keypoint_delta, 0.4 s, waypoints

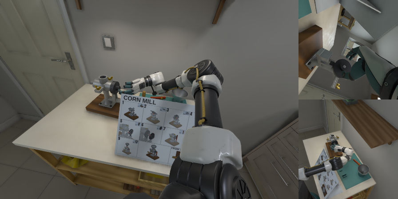R -129 362 544, -95 23 23, -23 -1 -97, 50, tips 15 14 124, 24 79 125, 6 79 125, -10 41 66, -21 39 60. Base. Head -52 34. Camera 549, 5 62 78, 100 -8 0

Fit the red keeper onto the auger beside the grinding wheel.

R515499496498499494500499503t500500500i500500500m500500500l500500500 B500500500
